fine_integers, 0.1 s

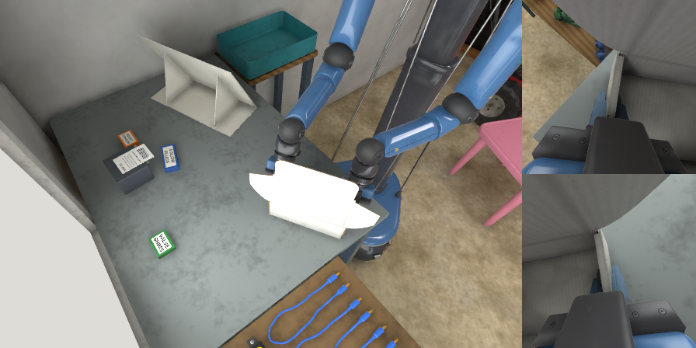R 624 -39 878, 44 21 -87, 44 -90 0, 13. L 519 167 878, 44 23 -87, 43 -90 -2, 14. Base. Camera 1009 318 1720, -39 -44 -81, -74 67 0
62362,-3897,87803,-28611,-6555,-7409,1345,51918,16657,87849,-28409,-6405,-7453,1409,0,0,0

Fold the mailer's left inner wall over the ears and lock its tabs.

62376,-3898,87769,-28604,-6544,-7429,2874,51988,16866,87613,-28339,-6377,-7543,1009,-2,-16,-3
